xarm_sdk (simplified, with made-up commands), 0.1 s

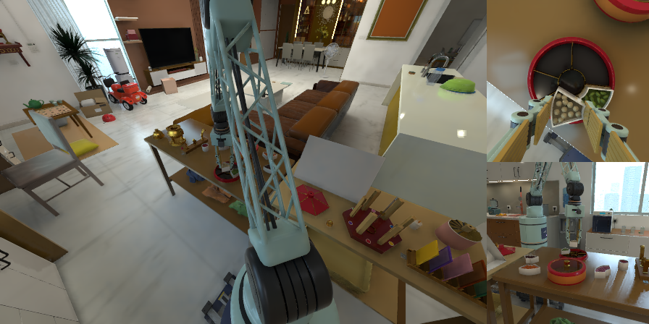R 597 -431 108, -2 0 -100, -86 -52 2, 54. Base. Camera 31 142 796, 46 -61 -64, -80 -60 0
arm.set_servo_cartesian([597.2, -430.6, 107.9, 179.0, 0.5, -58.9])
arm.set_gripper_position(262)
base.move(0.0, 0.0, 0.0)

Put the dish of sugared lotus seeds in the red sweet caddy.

arm.set_servo_cartesian([639.6, -424.0, 99.9, 180.0, 0.0, -48.9])
arm.set_gripper_position(216)
